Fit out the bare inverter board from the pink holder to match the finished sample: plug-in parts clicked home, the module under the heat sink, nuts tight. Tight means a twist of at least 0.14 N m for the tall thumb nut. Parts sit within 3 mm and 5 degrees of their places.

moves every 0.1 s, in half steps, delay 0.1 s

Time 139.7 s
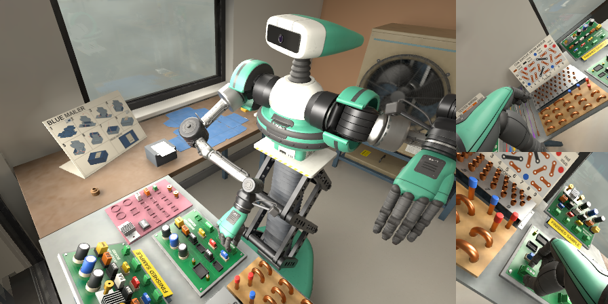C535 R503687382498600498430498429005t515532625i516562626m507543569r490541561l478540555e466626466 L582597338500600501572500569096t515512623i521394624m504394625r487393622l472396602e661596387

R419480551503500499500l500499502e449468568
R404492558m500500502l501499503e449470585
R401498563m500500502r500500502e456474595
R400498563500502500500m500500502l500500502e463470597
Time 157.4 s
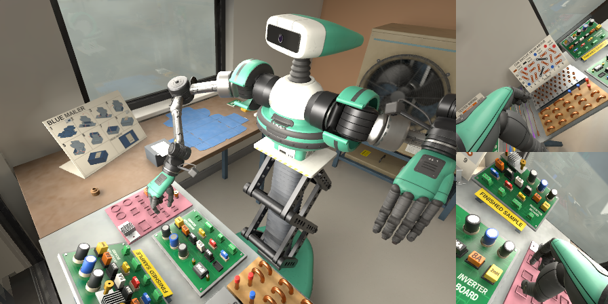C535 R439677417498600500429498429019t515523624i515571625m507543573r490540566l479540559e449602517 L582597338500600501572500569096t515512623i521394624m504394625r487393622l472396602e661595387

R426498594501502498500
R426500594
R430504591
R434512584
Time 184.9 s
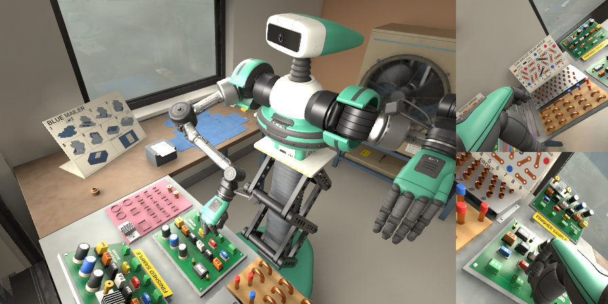C535 R488683389499600500429499430000t521544580i518546624m506544574r490540566l478539560e456614474 L582597338500600501572500569096t515512623i521394624m504394625r487393622l472396602e661595387

R494508493
R502510501
R500520506
R499536515e502510507
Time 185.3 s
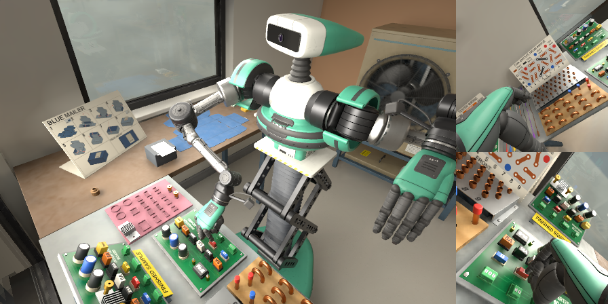C535 R486685387499600500429499430000t521544580i518548625m506544574r490540566l478539560e456614474 L582597338500600501572500569096t515512623i521394624m504394625r487393622l472396602e661595387

R499540519
R502538518i499502501
R498500499500500500500
hold
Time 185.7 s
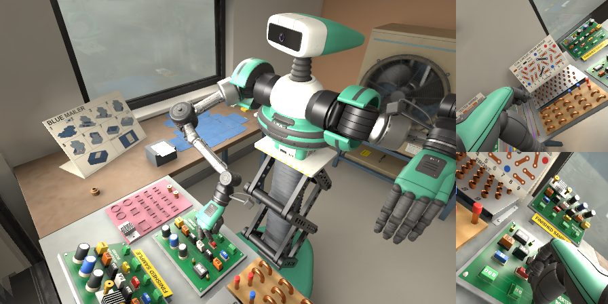C535 R486686387499600497429497430000t521544580i518548624m506544574r490540566l478539560e456615475 L583597338500600501572500569096t515512623i521394624m504394625r487393622l472396602e661595387

hold
Ri500499500
hold
Ri499501500
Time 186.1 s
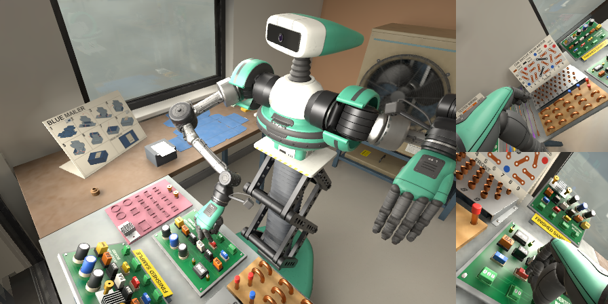C535 R485685387499600497429497430000t521544580i517547624m506544574r490540566l478539560e456615475 L582597338500600501572500569096t515512623i521394624m504394625r487393622l472396602e661595387

R499492502503500499500
R500476500506500500500i499502501
R496470475
R495480438i500502501e520488452
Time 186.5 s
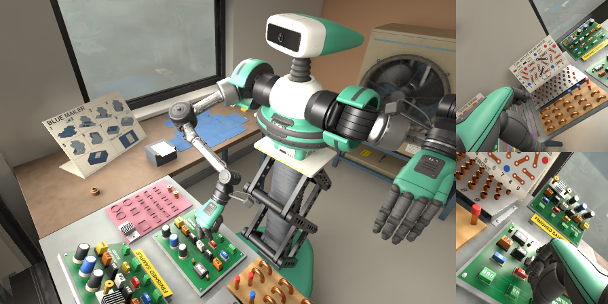C535 R485683387499600500429499430000t521544580i517547624m506544574r490540566l478539560e456614474 L582597338500600501572500569096t515512623i521394624m504394625r487393622l472396602e661595387

R495494434e522494453
R498498461i500499500 L501500498
hold
hold
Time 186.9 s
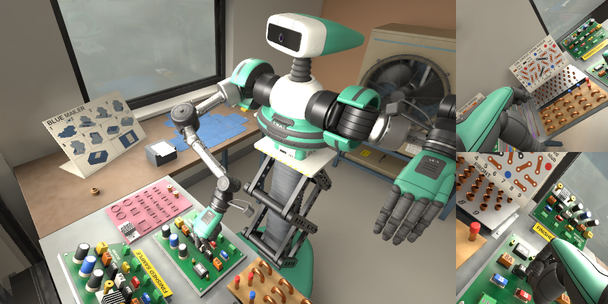C535 R484681377499600500429499430000t521544580i517548624m506544574r490540566l478539560e459613467 L582597338500600501572500569096t515512623i521394624m504394625r487393622l472396602e661595387

hold
hold
R500500500501500498500
R498502495
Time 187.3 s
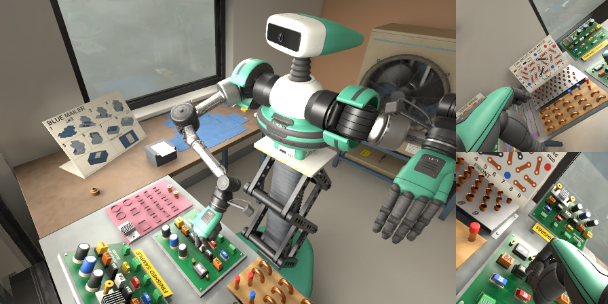C535 R484681377499600500429499430000t521544580i517548624m506544574r490540566l478539560e459613467 L582596338500600501572500569096t515512623i521394624m504394625r487393622l472396602e661595387

R495504492
R496510492
R498516499
R499530508
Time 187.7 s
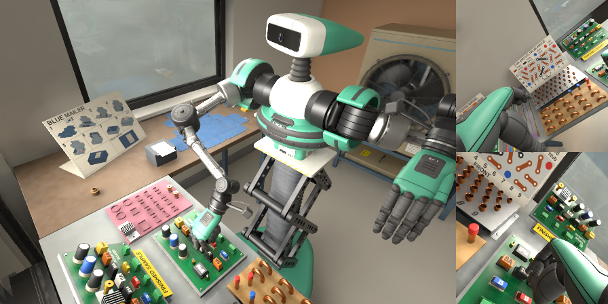C535 R483683376499600500429500430000t521544580i517548624m506544574r490540566l478539560e460613466 L582596338500600501572500569096t515512623i521394624m504394625r487393622l472396602e661595387

R499540515
R500542517
R501538515
R501524509
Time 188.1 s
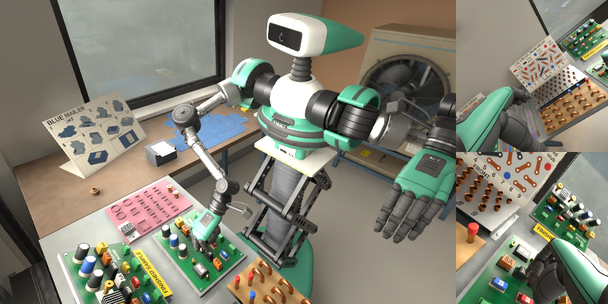C535 R483684376499600497429497430000t521544580i518546624m506544574r490540566l478539560e460614467 L583596339500600501572500569096t515512623i521394624m504394625r487393622l472396602e661595387

R503506503i499503501e502498494
R502494501i499503501e500490494
R496484505i500503501e493486502
R471484532e477484532
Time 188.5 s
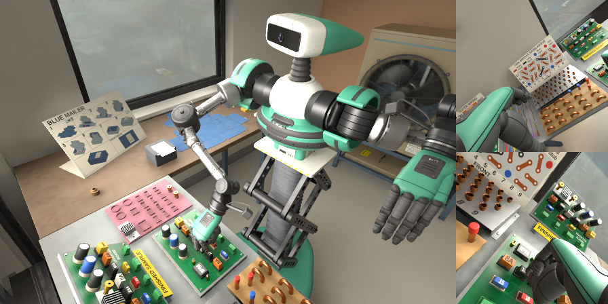C535 R483682376500600500429500430000t521544580i517549625m506544574r490540566l478539560e459613467 L582597338500600501572500569096t515512623i521394624m504394625r487393622l472396602e661595387

R449496556i500499500e466488562
R455510547e474494552
R481520523
R498530510
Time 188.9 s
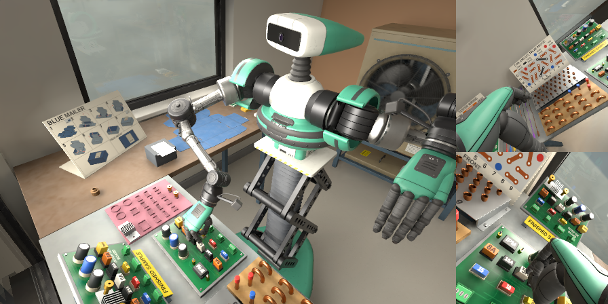C535 R476683384499600500429500430000t521544580i517548625m506544574r490540566l478539560e455611475 L582596339500600501572500569096t515512623i521394624m504394625r487393622l472396602e661595387

R502540511
R503542514i500501501
R505536515i499504502
R496502499500500500500i499505502
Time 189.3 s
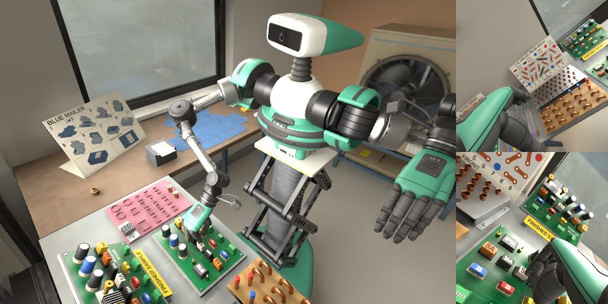C535 R476684384499600498429497430000t521544580i518544623m506544574r490540566l478539560e455613476 L583596339500600501572500569096t515512623i521394624m504394625r487393622l472396602e661595387

R495502496
Ri499504501
hold
hold
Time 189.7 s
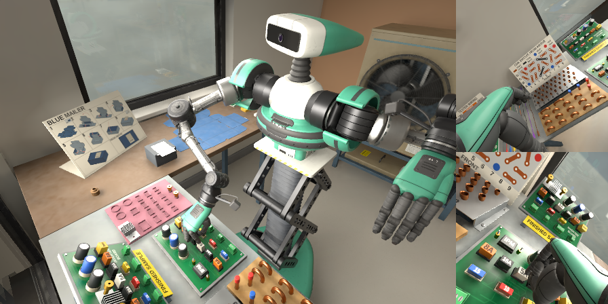C535 R475684384499600498429497430000t521544580i518546624m506544574r490540566l478539560e455613477 L582597338500600501572500569096t515512623i521394624m504394625r487393622l472396602e661595387

R502490501504500500500
R502480505507500498500i499505501
R501480537i499503501
R500492568i500502501e480488552
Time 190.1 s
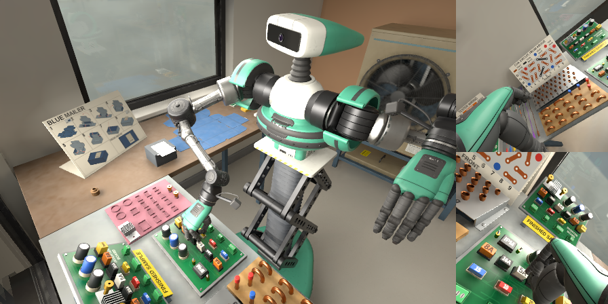C535 R475681385499600500429500430000t521544580i517547624m506544574r490540566l478539560e454612476 L582597338500600501572500569096t515512623i521394624m504394625r487393622l472396602e661595387

R501500560i500501500
Ri500499500
R501500503
hold
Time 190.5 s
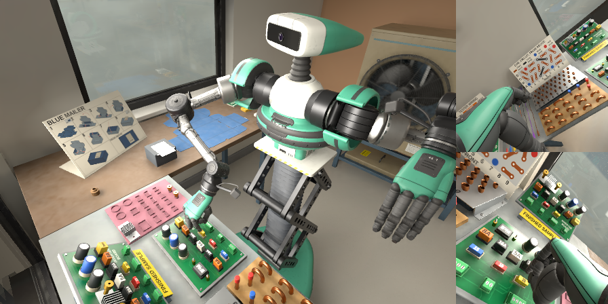C535 R475681395499600500429500430000t521544580i517548625m506544574r490540566l478539560e452610484 L582596339500600501572500569096t515512623i521394624m504394625r487393622l472396602e661595387

hold
hold
R502508518
R503518531497500501500
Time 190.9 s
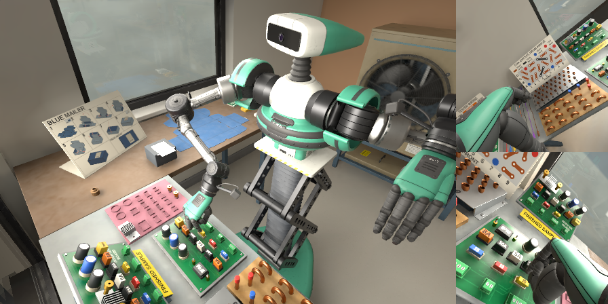C535 R475681394499600501429500430000t521544580i517548625m506544574r490540566l478539560e452610484 L582597338500600501572500569096t515512623i521394624m504394625r487393622l472396602e661595387

R503524527
R500522513
R499528508
R500536513
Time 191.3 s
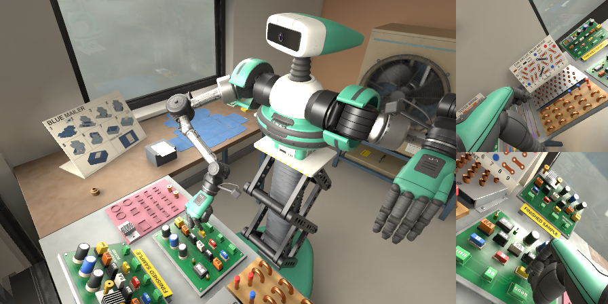C535 R476685398498600498429498430000t521544580i517546624m506544574r490540566l478539560e452612488 L582596338500600501572500569096t515512623i521394624m504394625r487393622l472396602e661595387

R503538516i500501500
R498500499500500500500
hold
Ri500501500
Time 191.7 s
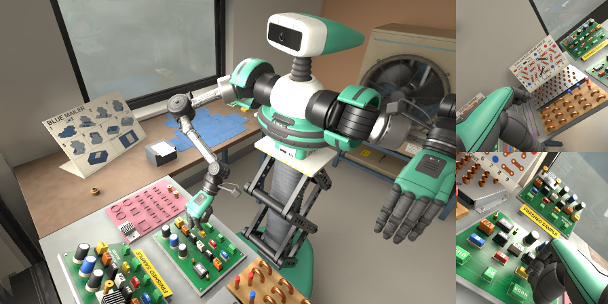C535 R476685398498600497429497430000t521544580i517547624m506544574r490540566l478539560e452613488 L582597338500600501572500569096t515512623i521394624m504394625r487393622l472396602e661595387

Ri500499500
Ri500500501
hold
R500490500503500499500
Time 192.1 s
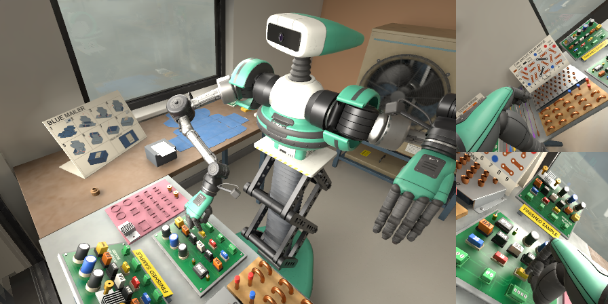C535 R475685398498600497429497430000t521544580i517547624m506544574r490540566l478539560e452613488 L582596338500600501572500569096t515512623i521394624m504394625r487393622l472396602e661595387

R500480500504500500500
R515480518504500500500
R535490543e496496516
R537498544
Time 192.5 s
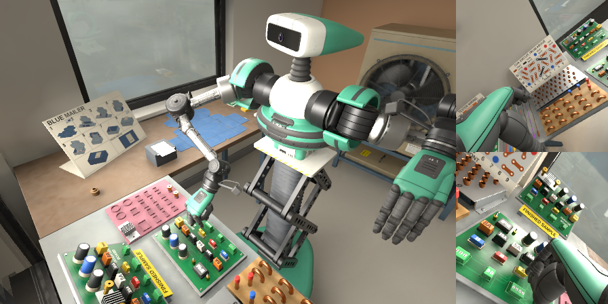C535 R477682400499600500429499430000t521544580i518546624m506544574r490540566l478539560e451612488 L582597338500600501572500569096t515512623i521394624m504394625r487393622l472396602e661595387

R521500523
R504500506
hold
hold
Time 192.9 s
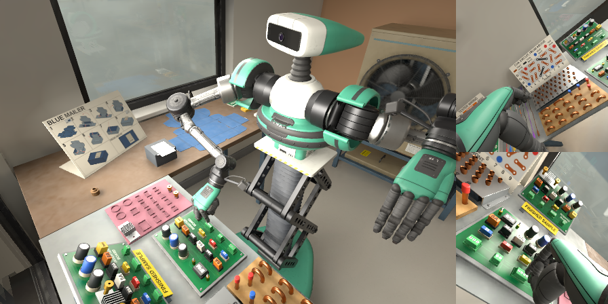C535 R481682405499600500429499430000t521544580i518546624m506544574r490540566l478539560e451612491 L582596338500600501572500569096t515512623i521394624m504394625r487393622l472396602e661595387

hold
hold
Re506518507
Re514542520
R500502500e522560527
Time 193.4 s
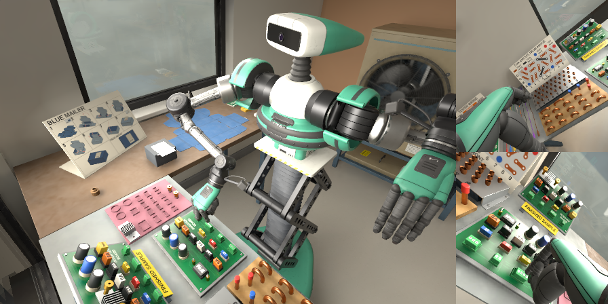C535 R481682405499600500429499430000t521544580i518546624m506544574r490540566l478539560e451613491 L582596338500600501572500569096t515512623i521394624m504394625r487393622l472396602e661595387

Re526562529
Re528562528
Re533560527
Re538560525
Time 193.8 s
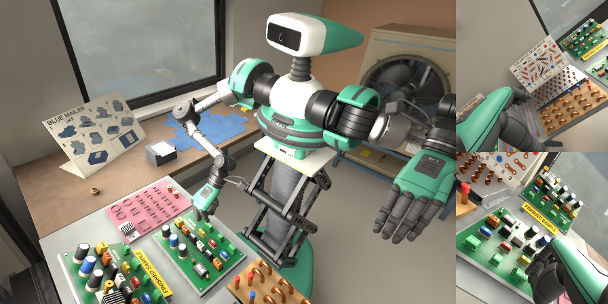C535 R481682405499600500429499430000t521544580i518546624m506544574r490540566l478539560e456625496 L582597338500600501572500569096t515512623i521394624m504394625r487393622l472396602e661595387

Re541560522
Re545558521
Re551558519
Re555554519
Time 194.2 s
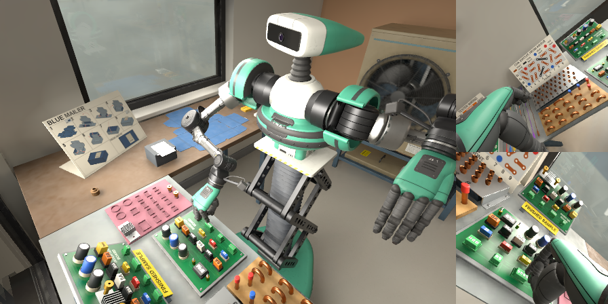C535 R481682405499600500429499430000t521544580i518546624m506544574r490540566l478539560e464637501 L582597338500600501572500569096t515512623i521394624m504394625r487393622l472396602e661595387

Re546546513
hold
hold
hold
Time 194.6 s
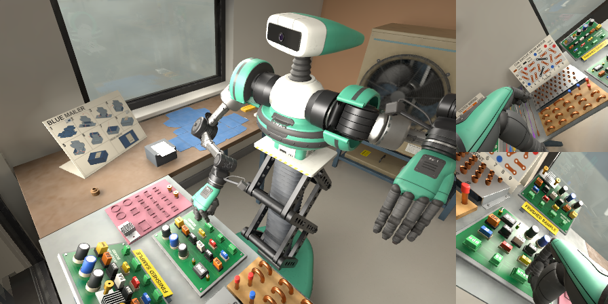C535 R481682405499600500428499430000t521544580i518546624m506544574r490540566l478539560e473645503 L582597338500600501572500569096t515512623i521394624m504394625r487393622l472396602e661595387

hold
hold
R501504503
R503510503
R503516503501500498500
